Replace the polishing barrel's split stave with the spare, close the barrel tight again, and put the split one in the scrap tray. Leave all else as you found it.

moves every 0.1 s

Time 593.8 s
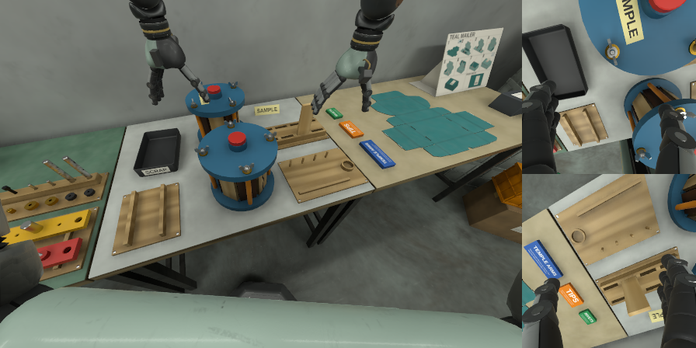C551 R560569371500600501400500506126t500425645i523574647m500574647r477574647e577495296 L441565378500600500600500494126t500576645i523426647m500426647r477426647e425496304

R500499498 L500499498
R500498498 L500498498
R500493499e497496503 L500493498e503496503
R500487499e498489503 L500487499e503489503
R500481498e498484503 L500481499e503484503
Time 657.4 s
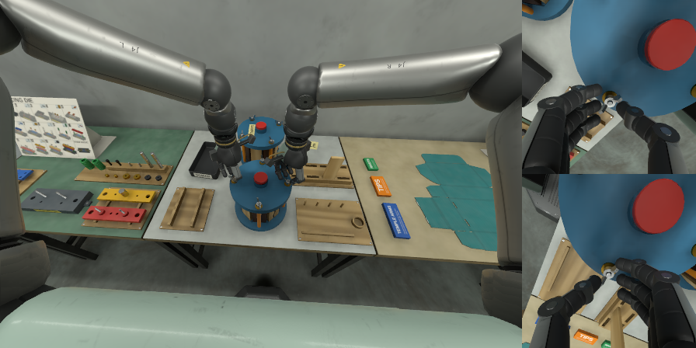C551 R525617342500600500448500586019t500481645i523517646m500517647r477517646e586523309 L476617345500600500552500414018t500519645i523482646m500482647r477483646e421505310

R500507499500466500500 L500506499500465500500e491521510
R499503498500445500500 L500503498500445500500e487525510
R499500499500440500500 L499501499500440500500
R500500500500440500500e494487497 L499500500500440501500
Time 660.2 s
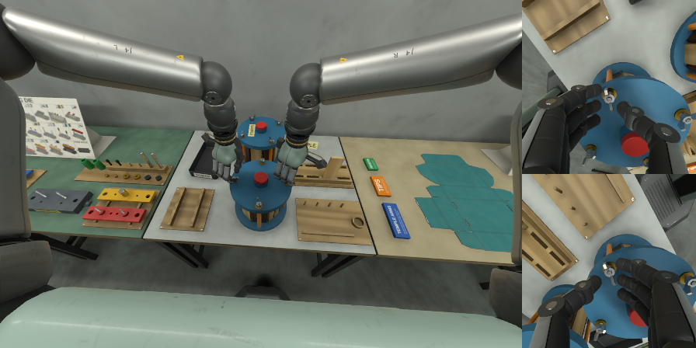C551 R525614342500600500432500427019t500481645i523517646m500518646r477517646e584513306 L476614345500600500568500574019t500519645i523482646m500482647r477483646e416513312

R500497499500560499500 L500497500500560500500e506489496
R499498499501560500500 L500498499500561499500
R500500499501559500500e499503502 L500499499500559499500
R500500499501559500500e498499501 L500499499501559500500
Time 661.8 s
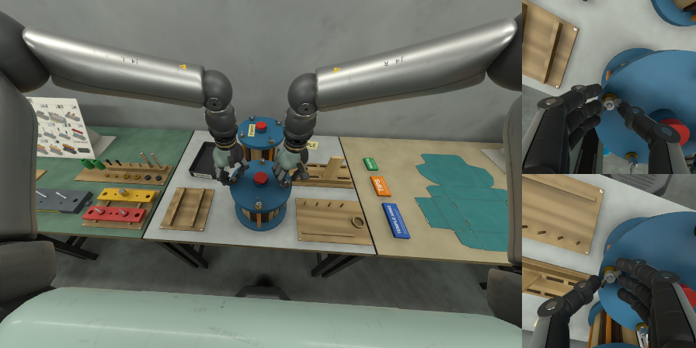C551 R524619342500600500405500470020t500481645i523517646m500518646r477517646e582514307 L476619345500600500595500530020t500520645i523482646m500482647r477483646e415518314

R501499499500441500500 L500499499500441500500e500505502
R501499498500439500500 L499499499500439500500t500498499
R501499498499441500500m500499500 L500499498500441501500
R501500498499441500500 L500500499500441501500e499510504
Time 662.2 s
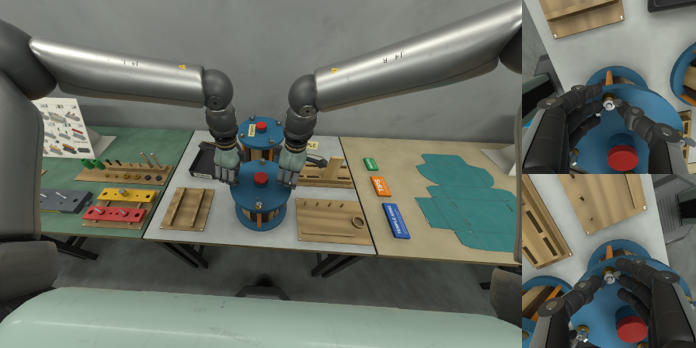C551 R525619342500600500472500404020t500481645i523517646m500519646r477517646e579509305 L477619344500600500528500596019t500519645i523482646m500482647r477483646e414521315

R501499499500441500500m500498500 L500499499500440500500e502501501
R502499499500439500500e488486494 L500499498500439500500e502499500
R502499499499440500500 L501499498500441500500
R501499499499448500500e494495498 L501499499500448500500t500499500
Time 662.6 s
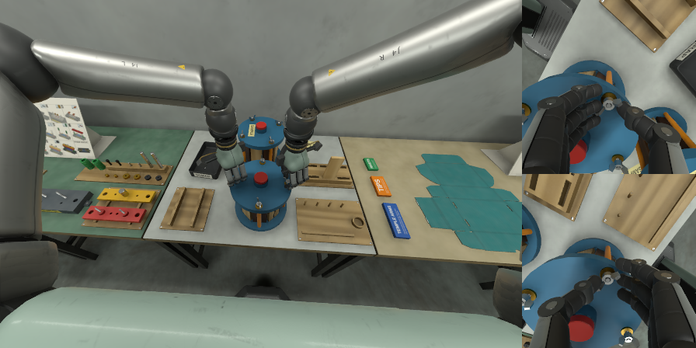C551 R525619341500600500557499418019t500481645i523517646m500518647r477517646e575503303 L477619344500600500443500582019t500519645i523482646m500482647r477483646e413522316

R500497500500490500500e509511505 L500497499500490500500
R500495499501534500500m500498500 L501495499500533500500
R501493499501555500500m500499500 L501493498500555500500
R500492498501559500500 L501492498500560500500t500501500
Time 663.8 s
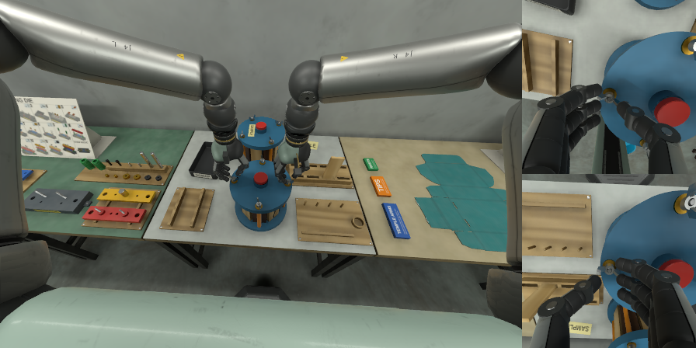C551 R524614342500600500400500507019t500481645i523517646m500517647r477517646e585517307 L476614345500600500600500493019t500519645i523482646m500482647r477483646e417510311

R501501499501559499500e498502501 L500501499500560499500
R500503499501559499500 L500503499500560499500
R499507499501560500500 L500506499500560500500
R500510500500552500500 L501509500500551500500e512494501
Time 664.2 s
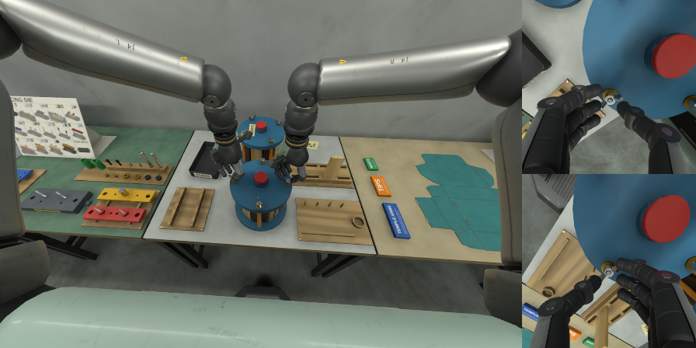C551 R524616342500600500441500581019t500481645i523517646m500517647r477517646e586520309 L477616345500600500559500419019t500519645i523482646m500482647r477483646e420507310

R501509499500513500500 L501509499500512500500
R500507498500471501500 L500507499500471500500
R500504498500450500500 L499504498500450500500e487525510
R500501500500447500500 L499501499501446500500
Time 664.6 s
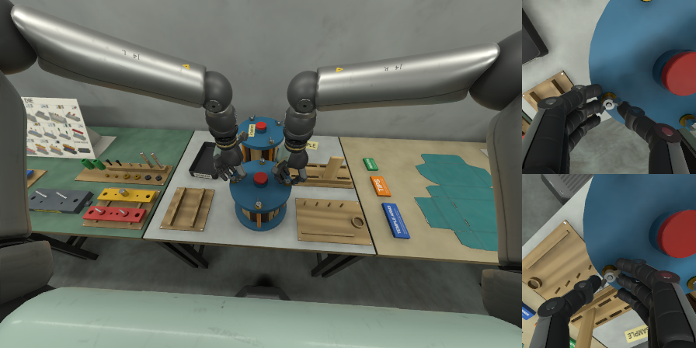C551 R524619342500600500414500552019t500481645i523517646m500517647r477517646e585522310 L476619345500600500586500449020t500520645i523482646m500482647r477483646e418511313

R499500500500446500500 L499500499500445500500
R500499499500446500500e494489497 L500499499500446500500
R501499498499446500500 L501499499500447501500
R500499498499446501500e494488497 L500499498500446501500
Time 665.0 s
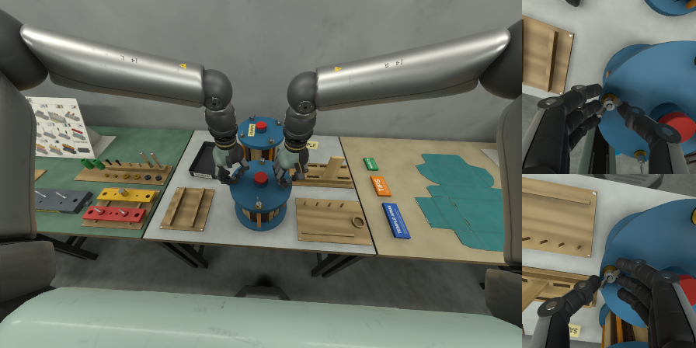C551 R524619342500600500404500474019t500481645i523517646m500518647r477517646e584517308 L476619345500600500596500527020t500520645i523482646m500482647r477483646e415517314

R500499499499447501500 L500499498500446500500e500504502
R501499499500447500500 L500500498500446500500
R501499498500445500500 L501499498500446500500
R501499498500449500500e492489497 L501499498500449500500
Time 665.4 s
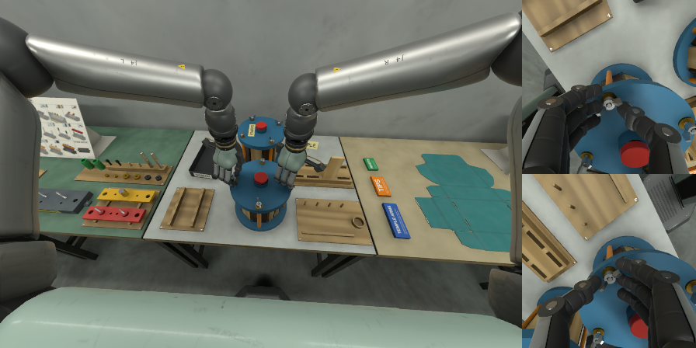C551 R525619341500600500451500413019t500481645i523517646m500518647r477517646e581512306 L477619344500600500548500588020t500520645i523482646m500482647r477483646e414520315

R500499499500468500500 L500499499500468501500
R500499499500489500500 L500499499500488500500
R501500499500498500500 L501500499500498500500
hold
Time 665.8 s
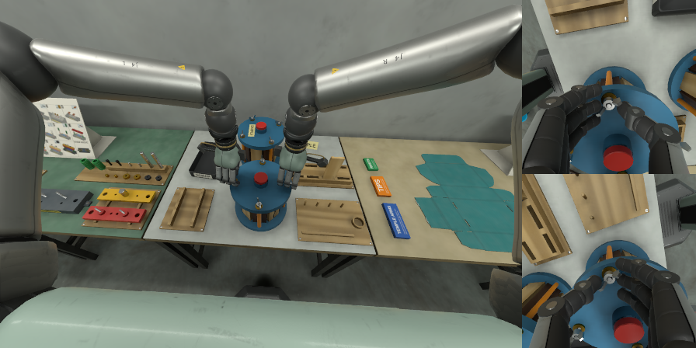C551 R525619342500600500468500405019t500481645i523517646m500518647r477517646e580510306 L477619344500600500530500595020t500520645i523482646m500482647r477483646e413522315

hold
hold
hold
R500496498500516500500t500498500i500502500m500502500r500502500 L500496499500516500500t500502500i500498500m500498500r500497500
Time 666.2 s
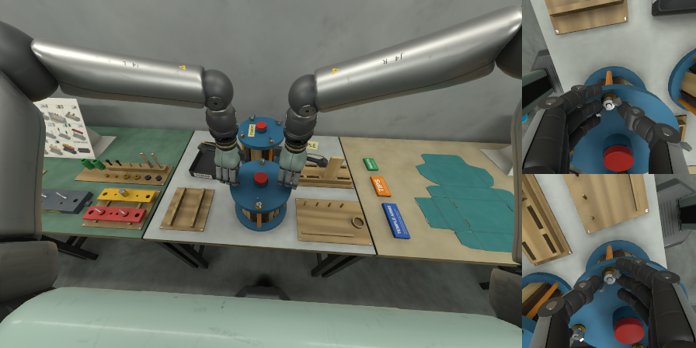C551 R525619341500600500466500406019t500481645i523517646m500518647r477517646e580510306 L477619344500600500533500594020t500520645i523482646m500482647r477482646e413522315

R500493499500530500500t500494500i500506500m500505500r500506500 L500493499500530500500t500505500i500494500m500494500r500494500e503490497
R500489499501529500500t500491500i500509500m500509500r500509500 L500489498500529500500t500509500i500491500m500491500r500491500e503486495
R500485498501522500500t500489500i500511500m500511500r500511500 L500484499500521500500t500511500i500489500m500489500r500489500e502487495
R500482498500511500500t500488500i500512500m500512500r500512500 L500482499500511500500t500512500i500488500m500488500r500488500
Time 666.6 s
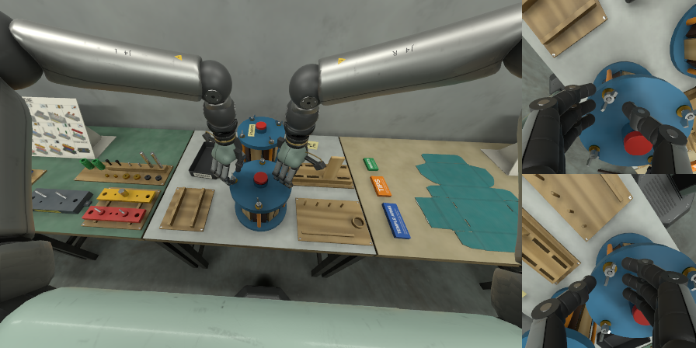C551 R524614341500600500433500426037t500472645i523527646m500527647r477527646e582511305 L476614344500600500566500575037t500528645i523473646m500473647r477473646e414517313

R502484499t500487500i500512500m500512500r500512500 L501484499500503500500t500513500i500488500m500488500r500488500
R508489499500494500500t500489500i500510500m500510500r500510500 L509490498500493500500t500513500i500488500m500487500r500488500
R518495499500486500500t500493500i500506500r500506500 L519497498500485500500t500513500i500488500m500487500r500488500
R532497498500476500500m500503500 L530500497500478500500t500513500i500488500m500488500r500488500
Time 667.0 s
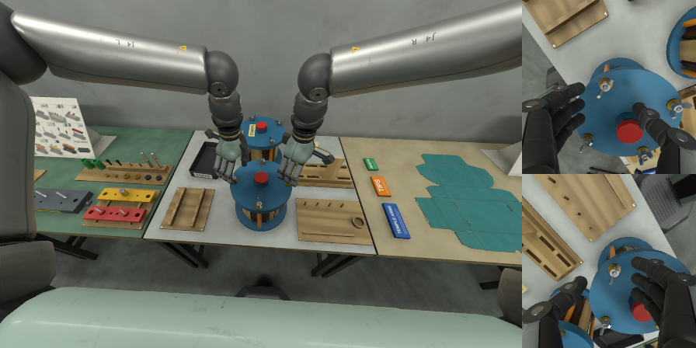C551 R530610341500600500443500418058t500462645i523537646m500537647r477537646e586508303 L482611344500600500555500584065t500542645i523459646m500459647r477459646e417515314

R543496498500469500500e525490483 L537500497500473500500i500491500r500491500e532500509
R544495497499467500500e526492482 L539499496500471500500e537495506
R540495496499470500500e528502487 L536499496501472500500
R529497497500478500500e523506491 L528499497501478500500
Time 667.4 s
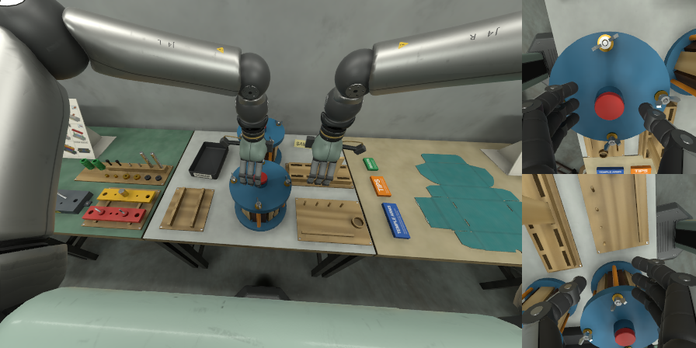C551 R547608341500600500485500401059t500461645i523538646m500538647r477538646e597506295 L497611343500600500517500599078t500549645i523452646m500453647r477452646e430515317

R517498499500486500500 L517500499500485500500m500499500
L507500499
R500498499500498499500
L498499498500500500500
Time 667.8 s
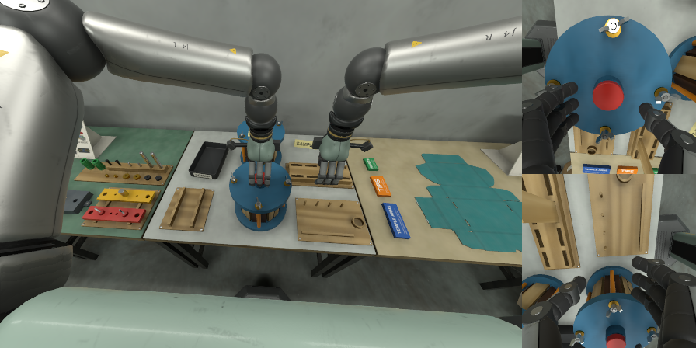C551 R550608340500600500494500400059t500461645i523538646m500538647r477538646e601506293 L501611343500600500508500600079t500549645i523452646m500452647r477452646e434516318

hold
L500501499t500498500i500502500m500501500r500502500
L499511500500499500500t500495500i500506500m500505500r500506500
L498522500t500491500i500509500m500508500r500509500
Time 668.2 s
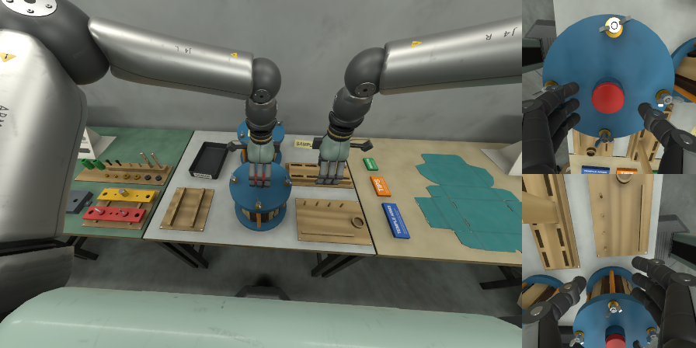C551 R550608340500600500494500400059t500461645i523538646m500538647r477538646e601506293 L501613343500600500507500600077t500548645i523454646m500453647r477454646e435517318

L498526500t500489500i500511500m500511500r500511500
L499521500t500491500i500512500m500511500r500512500
L499512499t500491500i500512500m500512500r500512500
L499504498t500491500i500512500m500512500r500512500
